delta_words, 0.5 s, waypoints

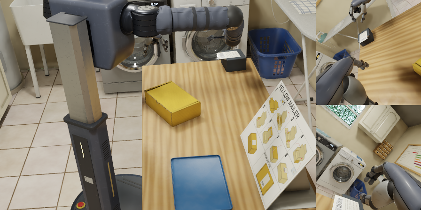R 294 873 1943, 4 77 64, 7 -64 76, 29, tips 15 25 125, 24 69 125, 6 69 126, -10 40 66, -22 39 60. L -72 897 1873, 1 100 0, -93 0 -38, 96, tips 15 12 123, 24 -104 125, 6 -106 125, -10 -40 66, -22 -39 60. Base. Camera 1084, -4 55 84, 100 7 0

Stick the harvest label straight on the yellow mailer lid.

R right 28 down 10 near 18 tipnear 2 cw 7 open 1t500499500r500500500l500500500 L right 0t500500500i500498500m500500500r500500500l500500500 B500500500
